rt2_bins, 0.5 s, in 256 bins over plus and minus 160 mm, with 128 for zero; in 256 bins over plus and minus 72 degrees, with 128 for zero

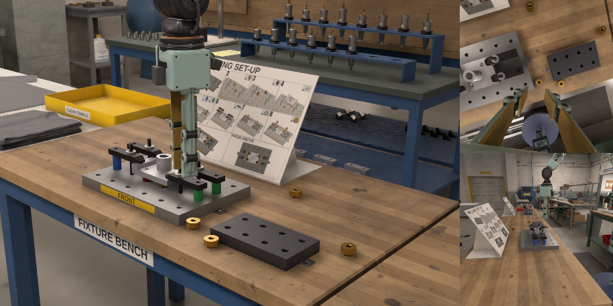R 732 -157 1001, -1 -3 -100, -43 -90 3, 48. Camera -124 -1056 1436, 70 63 -32, 67 -74 1

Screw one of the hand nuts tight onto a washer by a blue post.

0 108 59 93 131 127 161 186
